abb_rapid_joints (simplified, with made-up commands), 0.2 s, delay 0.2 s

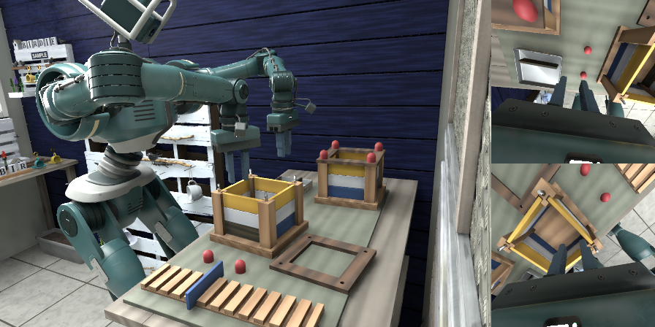R joints 101 23 -101 108 -83 80 -57, 390 -38 183, 0 0 -100, -62 -78 0, 26. L joints 110 51 -112 115 98 -79 53, 412 212 188, 0 1 -100, -13 -99 -1, 26. Torso joints 293. Base. Camera 820 -773 451, -47 84 -27, 88 47 -6
T_ROB_R: MoveAbsJ [100.7,22.6,-101.2,108.3,-82.9,80.3,-57.4], v10, fine, tool0;
T_ROB_R: g_MoveTo 25.7;
T_ROB_L: MoveAbsJ [109.7,50.6,-112.4,114.7,98.3,-79.2,53.1], v10, fine, tool0;
T_ROB_L: g_MoveTo 25.5;
Set_torso [292.6];
Set_base [0.0,0.0,0.0];

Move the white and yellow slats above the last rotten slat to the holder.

T_ROB_R: MoveAbsJ [98.6,26.9,-101.4,107.2,-85.1,80.7,-92.7], v100, fine, tool0;
T_ROB_L: MoveAbsJ [109.9,50.6,-112.4,114.7,98.4,-79.3,53.1], v10, fine, tool0;
Set_torso [291.6];
Set_base [0.1,0.0,0.0];
